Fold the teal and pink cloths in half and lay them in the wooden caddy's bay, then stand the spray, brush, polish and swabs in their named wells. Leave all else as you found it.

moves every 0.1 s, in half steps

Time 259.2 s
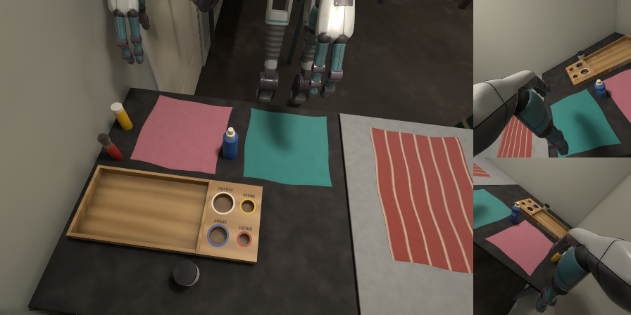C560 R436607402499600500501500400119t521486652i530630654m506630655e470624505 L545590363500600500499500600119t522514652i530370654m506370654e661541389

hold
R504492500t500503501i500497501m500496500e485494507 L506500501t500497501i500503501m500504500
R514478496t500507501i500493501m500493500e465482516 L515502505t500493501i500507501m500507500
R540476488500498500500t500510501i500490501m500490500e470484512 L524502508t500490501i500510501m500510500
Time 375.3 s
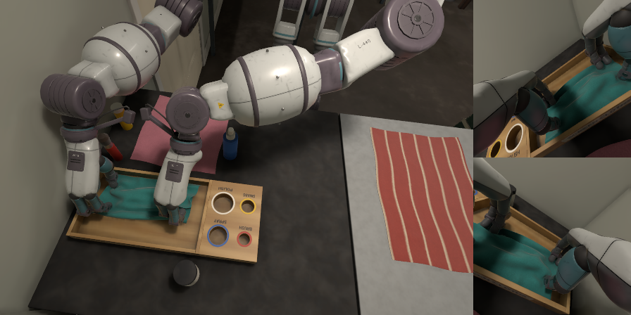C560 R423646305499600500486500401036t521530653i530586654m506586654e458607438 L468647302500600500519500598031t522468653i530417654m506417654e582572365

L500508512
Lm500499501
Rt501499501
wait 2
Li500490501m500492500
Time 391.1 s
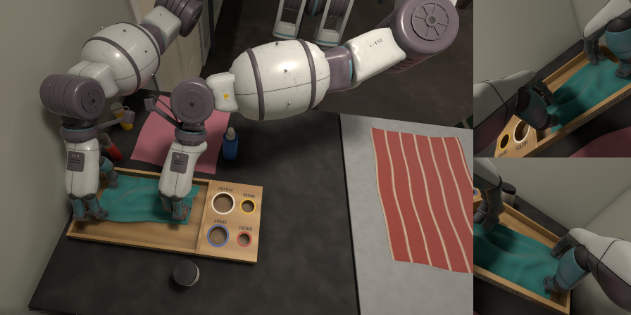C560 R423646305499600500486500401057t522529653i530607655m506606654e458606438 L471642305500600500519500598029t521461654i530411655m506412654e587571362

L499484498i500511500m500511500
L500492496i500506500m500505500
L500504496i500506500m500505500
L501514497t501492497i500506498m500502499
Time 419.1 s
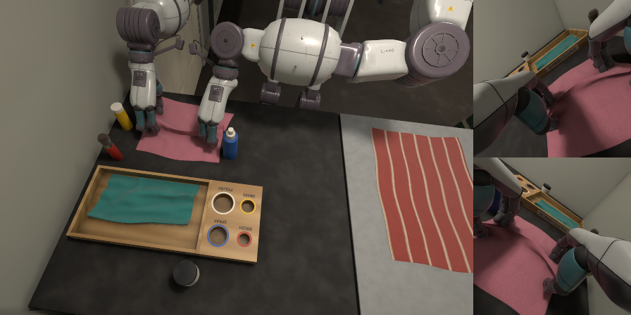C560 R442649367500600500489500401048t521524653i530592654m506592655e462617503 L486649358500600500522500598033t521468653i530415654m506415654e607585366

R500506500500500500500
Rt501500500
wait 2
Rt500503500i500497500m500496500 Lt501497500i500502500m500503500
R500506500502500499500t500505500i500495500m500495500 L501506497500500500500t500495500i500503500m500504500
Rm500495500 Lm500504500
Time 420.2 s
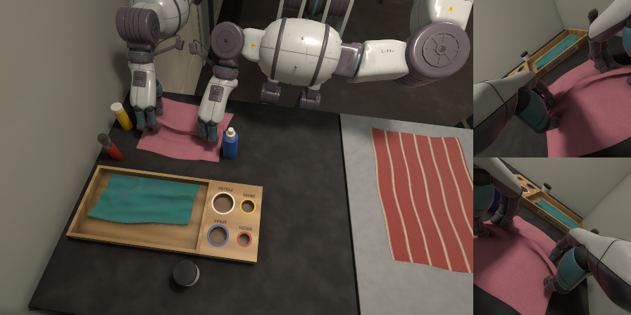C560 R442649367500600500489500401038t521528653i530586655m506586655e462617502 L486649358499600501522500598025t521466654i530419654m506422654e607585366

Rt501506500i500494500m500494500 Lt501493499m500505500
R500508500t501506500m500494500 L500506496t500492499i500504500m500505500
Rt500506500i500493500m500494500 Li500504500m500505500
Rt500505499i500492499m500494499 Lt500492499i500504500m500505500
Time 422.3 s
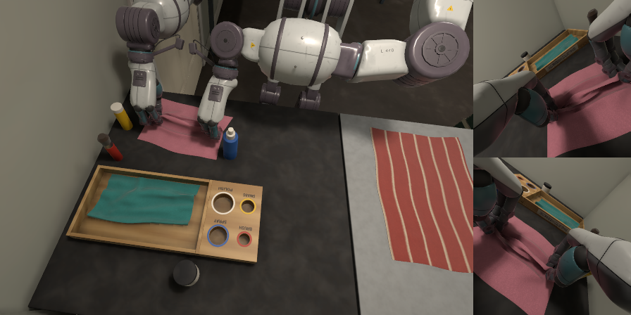C560 R442649368500600501489501401000t522543654i530563654m506562654e462617502 L486648358500600500522500598000t521454654i529435655m505439655e607585366

R499470498 L501468497
R499456498 L500454500
R500454500 L501454502e499480487
R500458500 L500458500e497480488
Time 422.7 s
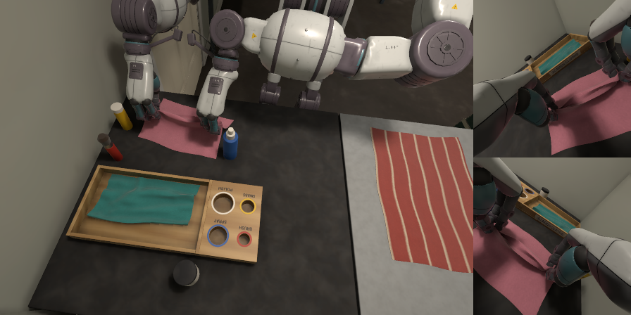C560 R442641367500600501489500401000t522544653i530563654m506562654e459616501 L486640358500600500522500598000t521454654i529435655m505439655e607583364

R500472500 L500472500e497486492
R500488500 L500488500
hold
hold
hold
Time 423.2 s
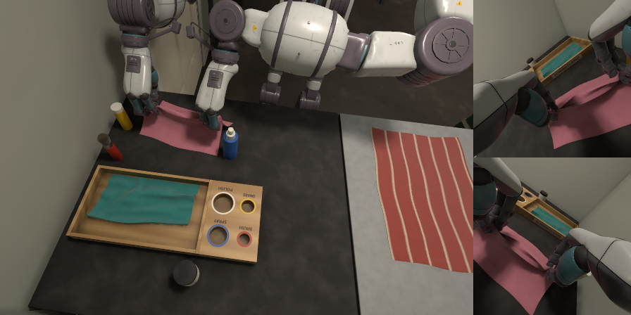C560 R442637367500600501489501401000t522544653i530563654m506562654e458615500 L486637358500600500522500598000t521454654i529435655m505439655e607581363

R500486500500508500500 L498486501502508499500
R497470499500518500500 L497468499502518499500
R499446498500528500500 L498444497500528500500
R499432498503536501500 L499430498501536502500e528452466
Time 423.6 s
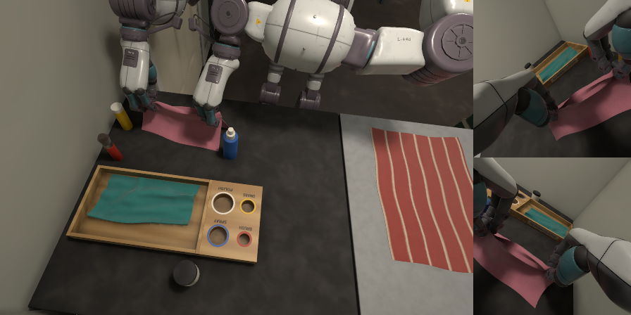C560 R442631367501600500478500403000t522544653i530563654m506562654e460616498 L486631358501600500533500594000t521454654i529435655m505439655e609577360

R498416497501540502500t503529489 L499418498501540502500e530440462
R495408496501536502500 L498410497501536502500e525440465
R495406496500524500500 L496408498503524501500e510446472
R495408496 L495408496502512499500e498452478
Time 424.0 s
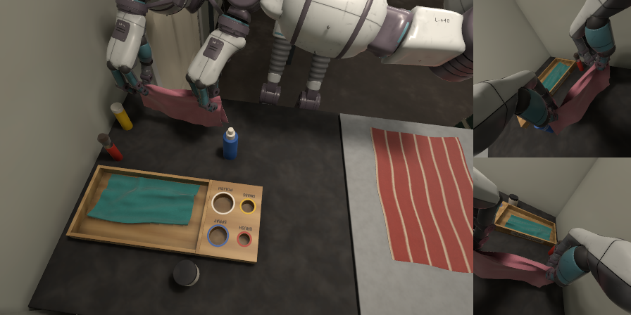C560 R442613366501600500455500411000t521544653i530563654m506562654e459617488 L486613357500600500554500584000t521454654i529435655m505439655e613565353

R493408493 L493408493e491454482
R490410485501502502500 L490410485e489454483
R485422462 L486424464e488456484
R481440436502498499500 L481438441e486460485
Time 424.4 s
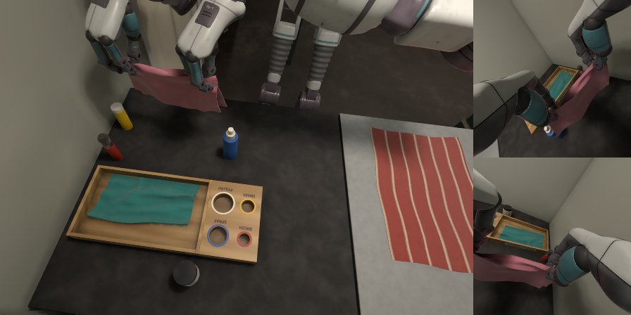C560 R440595363500600500453500412000t521544653i530563654m506562654e452612475 L484594354500600500556500583000t521454654i529435655m505439655e611556350

R473460413502496499500 L475462421502498499500e486468490
R471482402500494500500 L470482410501496502500e485476495
R468496399 L471496407500494500500e482484497
R468500399498496501500 L471498407498494501500e478486500
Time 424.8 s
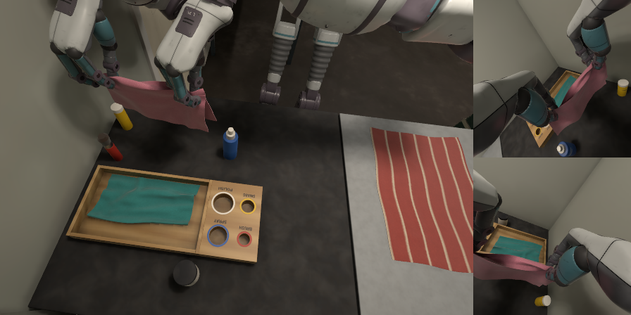C560 R435590347501600501456501410000t521544653i530563654m506562654e447605457 L479589339501600501554499584000t521454654i529435655m505439655e607550348

R470502398498494501500 L472502409498494501500e475488502
R471506400497494499500 L472508409e473490503
R475522414497496499500 L476524418498496501500e474500505
R479542430497496502500 L481542434498496501500e480512506
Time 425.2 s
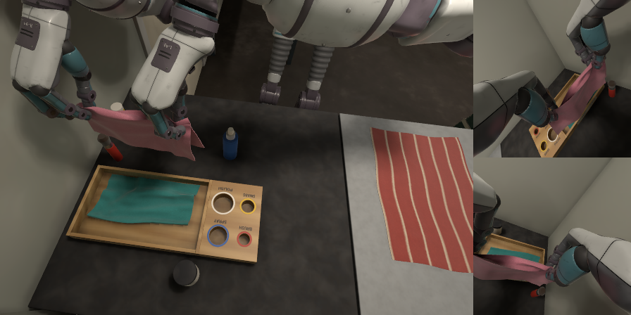C560 R428590326501600502459502409000t522544653i530563654m506562654e447599442 L473590320501600501551499586000t521454654i529435655m505439655e601548349

R486558452497498502500 L486556457e487522509
R492566472 L494564473e495528510
R499572487 L499572487e500534512
R501576494 L501578494e501538513
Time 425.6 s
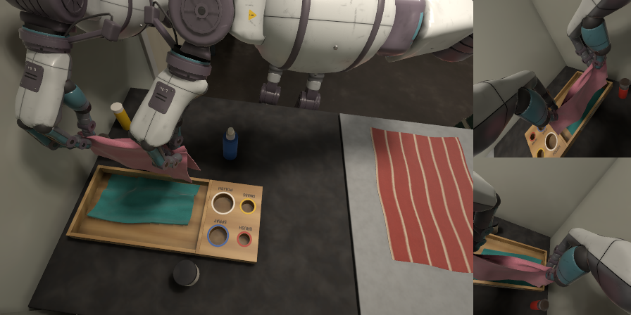C560 R426604317501600501460501408000t522544653i530563654m506562654e450601441 L470603311501600501550499587000t521454654i529435655m505439655e598553351

R500578496 L500578496e500538514
R497574492498498501500 L499576491498498501500e498534516
R499570484498490501500 L497570485498490501500e488530518
R499562477498480501500 L498562478498480501500e478528517
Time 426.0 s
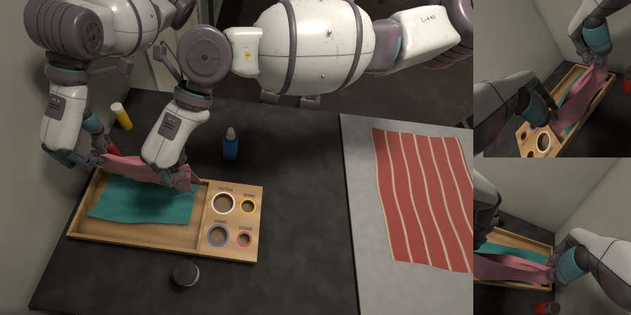C560 R425619315500600501463501407000t522544653i530563654m506562654e453605444 L470618309501600500548499588000t521454654i529435655m505439655e597559354

R497554469500476500500 L498554471498476501500e470522517
R494550466499478498500 L497552466500478500500e468516516
R496542460497482499500 L496546460500482500500e467498512
R496544460498488501500 L497544459500488500500e468486506
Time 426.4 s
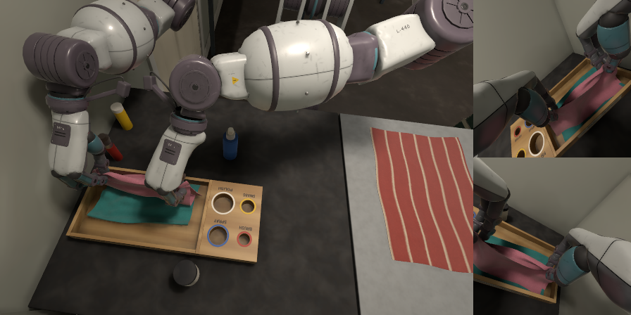C560 R425628309500600501476501403000t522544653i530563654m506562654e453603440 L469628303500600501535499594000t521454654i529435655m505439655e590562357

R497542462500494500500 L497540462498494501500e473490506
R496536464 L496536464
R498532468 L497534469
R497530469 L498532471
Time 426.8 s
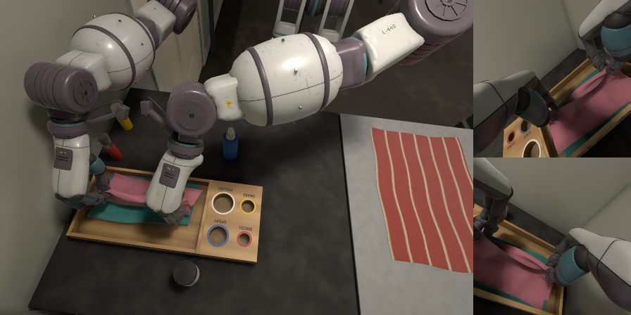C560 R424637300501600501480501402000t522544653i530563654m506562654e455602434 L469637295500600501531499595000t521454654i529435655m505439655e585561359

R497528469 L498530471
R496528472498502501500 L498528471
R497526473 L499526472
R497522476 L497522476497502499500
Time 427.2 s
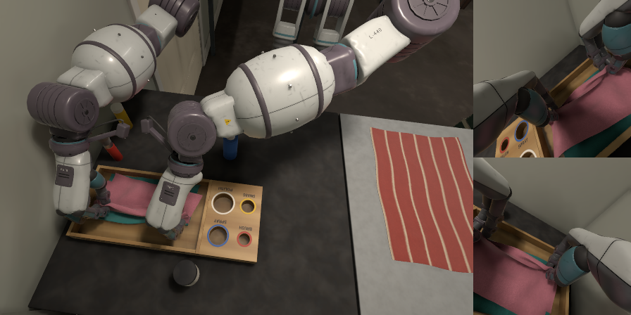C560 R423643294501600501479501402000t522544653i530563654m506562654e458600428 L468642289500600501531499595000t521454654i529435655m505439655e579563362

R497512485 L499514487
L500504496
hold
hold
